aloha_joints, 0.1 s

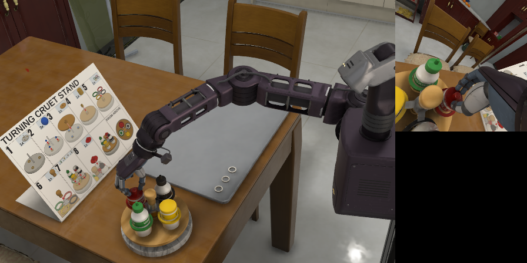R joints 98 11 -101 61 89 -50 19, 645 44 924, 0 0 -100, 83 56 0, 22, tips 13 22 104, 20 56 105, 5 57 105, -8 34 51, -18 34 46. Torso joints 570. Base. Camera 196 894 1901, 22 -73 -65, -97 -21 -9
[1.706, 0.200, -1.757, 1.066, 1.562, -0.877, 0.335, 0.27, 0.013, 0.022, 0.104, 0.020, 0.056, 0.105, 0.005, 0.057, 0.105, -0.008, 0.034, 0.051, -0.018, 0.034, 0.046, 0.570, 0.000, 0.000, 0.000]

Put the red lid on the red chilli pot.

[1.730, 0.206, -1.742, 1.072, 1.574, -0.905, 0.331, 0.28, 0.013, 0.021, 0.104, 0.020, 0.056, 0.105, 0.005, 0.057, 0.106, -0.008, 0.033, 0.055, -0.019, 0.034, 0.048, 0.570, 0.000, 0.000, 0.000]
